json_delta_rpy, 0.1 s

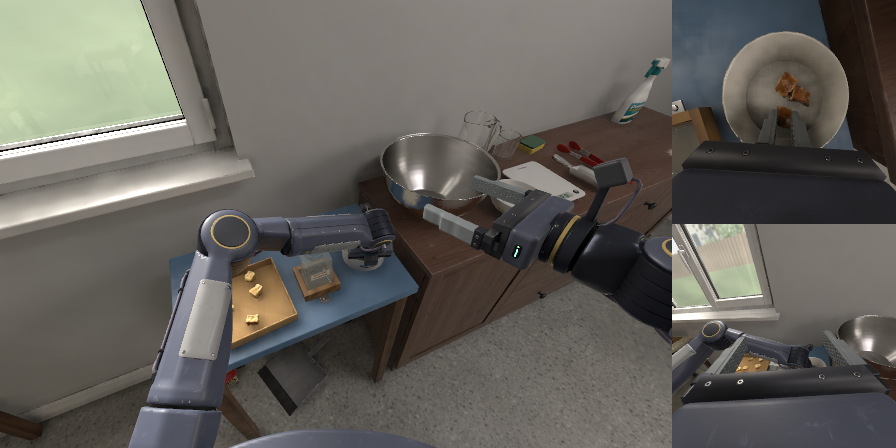R 388 -168 427, 74 66 -16, 65 -75 -8, 110. L 603 -73 24, 38 3 -92, 8 -100 0, 18. Base. Camera 54 0 707, 71 1 -71, 2 -100 0

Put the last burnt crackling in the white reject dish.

{"left": {"grip": 0.26}}
